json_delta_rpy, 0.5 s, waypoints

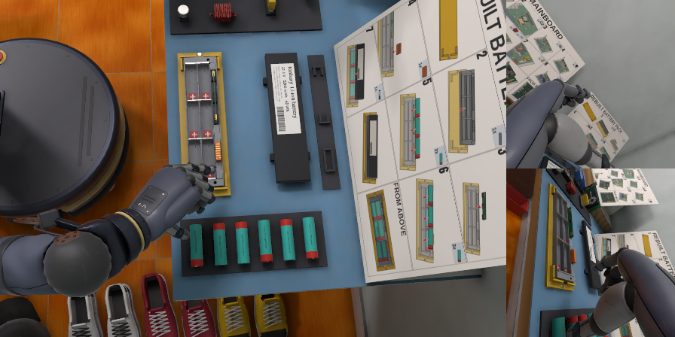R 508 -376 66, 50 2 -86, 39 89 25, 63, tips 15 -6 124, 15 99 126, 6 44 74, -10 40 66, -21 39 59. L 503 59 348, 46 -89 6, -89 -45 3, 96, tips 15 12 123, 21 -106 124, 4 -106 125, -13 -107 122, -28 -104 102. Base. Camera 538 -544 808, 7 28 -96, 100 -3 7

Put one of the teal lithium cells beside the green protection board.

{"right": {"position": {"x": -10.2, "y": -51.1, "z": -9.0}, "rotation": {"roll": -19.0, "pitch": -11.0, "yaw": 24.4}, "thumb": {"thumb_x": -0.1, "thumb_y": 0.2, "thumb_z": -0.2}, "index": {"index_x": -0.2, "index_y": 0.6, "index_z": -0.3}, "middle": {"middle_x": -0.1, "middle_y": -0.7, "middle_z": -0.2}, "ring": {"ring_x": -0.1, "ring_y": -0.3, "ring_z": -0.6}, "little": {"little_x": 0.3, "little_y": 0.0, "little_z": 0.0}}, "left": {"position": {"x": 0.1, "y": 0.0, "z": -0.1}}}
